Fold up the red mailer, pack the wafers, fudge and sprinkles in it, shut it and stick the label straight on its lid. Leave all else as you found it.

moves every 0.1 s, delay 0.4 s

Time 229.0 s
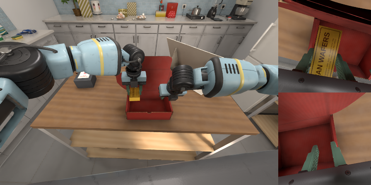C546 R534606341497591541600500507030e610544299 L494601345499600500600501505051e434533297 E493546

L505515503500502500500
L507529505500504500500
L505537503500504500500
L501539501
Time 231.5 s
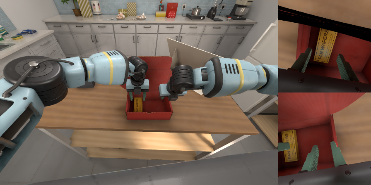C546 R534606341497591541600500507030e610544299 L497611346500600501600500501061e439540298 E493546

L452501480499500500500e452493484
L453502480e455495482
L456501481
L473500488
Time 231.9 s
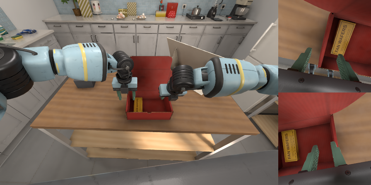C546 R534606341497591541600500507030e610544299 L480606338500600501600500501061e420532294 E493546

hold
hold
L501500501
hold
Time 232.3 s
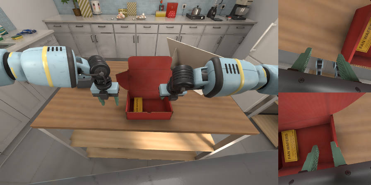C546 R534606341497591541600500507030e610544299 L460606330500600501600500501061e400529286 E493546

B500502498
B500505496
B499508492
B499510489
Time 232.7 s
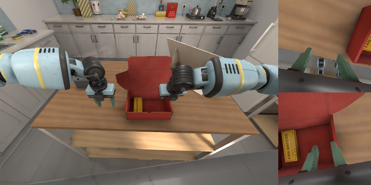C546 R534606341497591541600500507030e610544299 L458606329500600500600500501061e398529285 E493546

B499513486
B499517483
B499520480
B499522478
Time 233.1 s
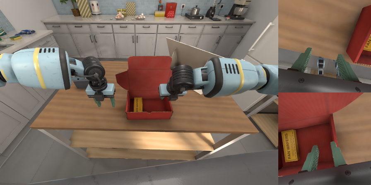C546 R534606341497591541600500507030e610544299 L457606329500600500600500501061e398529285 E493546

B499524475
B499527473
B498529470
B498531468
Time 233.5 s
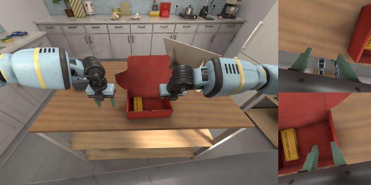C546 R534606341497591541600500507030e610544299 L457606329500600500600500501061e398529285 E493546

B499533466
B499534465
B498536464
B498537463
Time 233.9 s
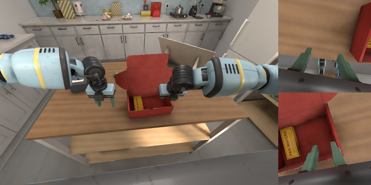C546 R534606341497591541600500507030e609544297 L457606329500600500600500501061e397529286 E493546

B499538461
B499538460
B498539460
B498539460
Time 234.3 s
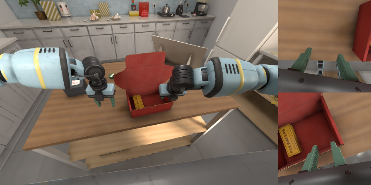C546 R534606341497591541600500507030e610544299 L458606329500600500600500501061e398529285 E493546

B499539460
B499539461
B498538462
B498537462
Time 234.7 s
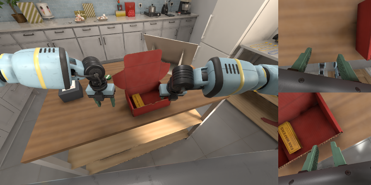C546 R534606341497591541600500507030e610544299 L458606329500600500600500501061e398529285 E493546

B499536463
B499534464
B499533466
B498531468
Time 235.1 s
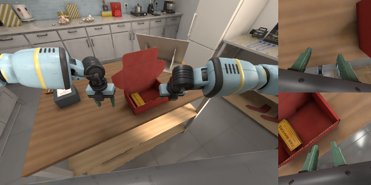C546 R534606341497591541600500507030e610544299 L458606329500600500600500501061e398529285 E493546

B498529470
B499527472
B499525475
B499523477
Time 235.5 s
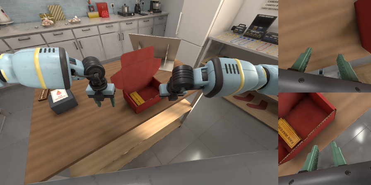C546 R534606341497591541600500507030e610544299 L458606329500600500600500501061e398529285 E493546

B499520480
B499517483
B499514486
B499511488
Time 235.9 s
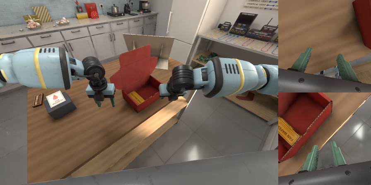C546 R534606341497591541600500507030e610544299 L458606329500600500600500501061e398529285 E493546

B499508491
B499505495
hold
hold
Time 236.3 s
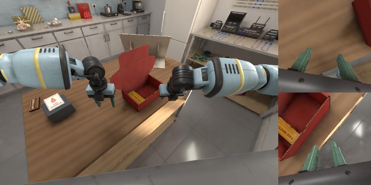C546 R534606341497591541600500507030e610544299 L458606329500600500600500501061e398529285 E493546

hold
hold
hold
L478501503502497500500
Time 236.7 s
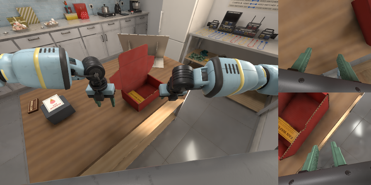C546 R534606341497591541600500507030e610544299 L458606329500600500600500501061e398529285 E493546

L456502507503494501500
L447503508504493501500
L448503507504493501500
L448503507504493502500e474499478
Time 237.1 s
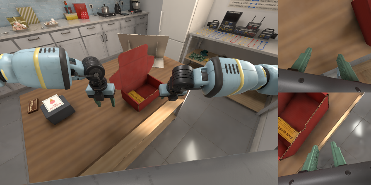C546 R534606341497591541600500507030e610544299 L458606329500600500600500501061e398529285 E493546

L448503508504493502500
L449502508504493502500
L449503508504493501500
L448503508504493501500
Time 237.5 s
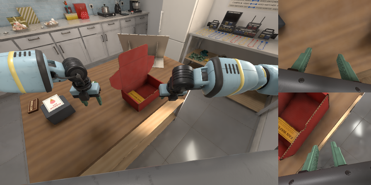C546 R534606341497591541600500507030e610544299 L437608331499600505599501511061e385531277 E493546

L448503507504493502500e484504481
L449502507504493502500e487502483
L449502508505493502504e488504484
L448502508505493502500e490504486
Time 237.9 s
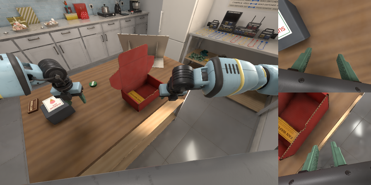C546 R534606341497591541600500507030e610544299 L414609335496599511598502521061e376532267 E493546

L448504507504493501507
L448502508504493501500
L448503507504493502503
L449502508504493502500
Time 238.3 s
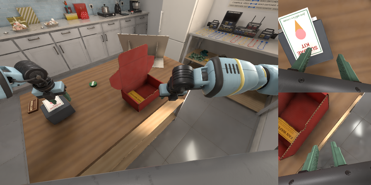C546 R534606341497591541600500507030e610544299 L394610337492598516595502531061e369534260 E493546

L449502507504493501503
L449502507505494501500
L448503507504493502503
L448503508504493502500
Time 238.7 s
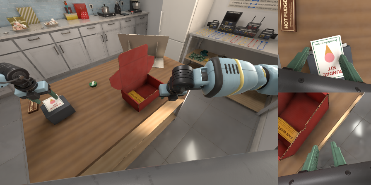C546 R534606341497591541600500507030e610544299 L368611341488597522591502542072e366537256 E493546

L452502508504494502500
L470501504503496502500
hold
hold
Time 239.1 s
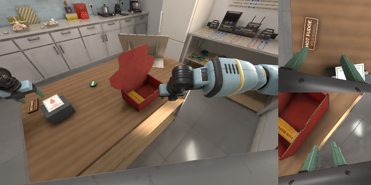C546 R534606341497591541600500507030e610544299 L348612343485596526587500550078e366541256 E493546

hold
hold
hold
L497521502
